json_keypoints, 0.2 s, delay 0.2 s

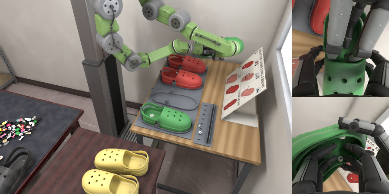R 530 251 226, 80 54 -24, 58 -62 53, 18, tips 19 -16 146, 18 18 147, -18 18 147, -18 -18 147. L 552 255 231, -27 82 -50, -28 43 86, 110, tips 19 74 143, 18 -52 151, -18 -43 148, -18 64 143. Base. Camera 571 -1011 898, -28 70 -66, 94 34 -3
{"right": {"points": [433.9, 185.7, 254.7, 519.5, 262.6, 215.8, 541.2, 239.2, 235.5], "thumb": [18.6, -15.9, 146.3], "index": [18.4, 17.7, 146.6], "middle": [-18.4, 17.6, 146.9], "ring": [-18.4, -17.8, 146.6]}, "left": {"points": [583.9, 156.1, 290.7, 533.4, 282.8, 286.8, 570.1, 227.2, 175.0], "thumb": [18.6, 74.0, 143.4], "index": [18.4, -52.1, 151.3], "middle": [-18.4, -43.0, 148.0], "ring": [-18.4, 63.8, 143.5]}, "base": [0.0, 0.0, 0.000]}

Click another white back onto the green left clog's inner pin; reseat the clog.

{"right": {"points": [432.3, 189.6, 262.0, 516.4, 268.2, 222.0, 541.0, 241.8, 244.4], "thumb": [18.9, -20.6, 147.5], "index": [18.4, 17.4, 146.7], "middle": [-18.4, 18.8, 147.3], "ring": [-18.4, -17.4, 147.0]}, "left": {"points": [584.0, 155.0, 290.9, 535.5, 278.5, 280.6, 568.0, 229.6, 181.8], "thumb": [18.6, 19.0, 145.4], "index": [18.4, 21.8, 127.2], "middle": [-17.4, 21.2, 117.9], "ring": [-17.4, -17.0, 121.3]}, "base": [-0.1, 0.0, 0.000]}
